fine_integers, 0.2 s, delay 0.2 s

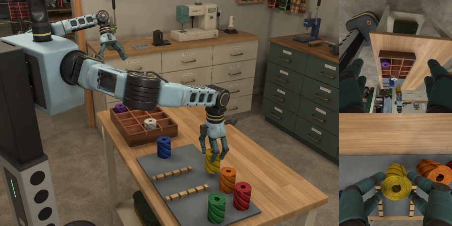R 336 -556 104, 0 0 -100, -39 -92 0, 39, tips 19 -26 131, 19 29 131, -19 28 131, -19 -27 131. L 533 234 250, -14 -46 -88, 95 -30 0, 112, tips 19 66 131, 19 -66 131, -19 -66 131, -19 66 131. Base. Camera -504 -1116 748, 66 61 -44, 67 -74 0
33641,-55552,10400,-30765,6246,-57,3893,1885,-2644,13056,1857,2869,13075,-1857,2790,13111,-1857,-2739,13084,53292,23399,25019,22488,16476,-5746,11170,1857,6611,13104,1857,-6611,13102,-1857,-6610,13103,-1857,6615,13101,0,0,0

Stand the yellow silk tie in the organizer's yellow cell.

33686,-55573,14462,-30762,6250,-39,2365,1875,-1554,12855,1857,1260,12672,-1857,1189,12711,-1857,-1244,12685,53278,23410,25022,22482,16473,-5751,11170,1857,6611,13104,1857,-6611,13103,-1857,-6610,13103,-1857,6615,13101,-12,-2,0
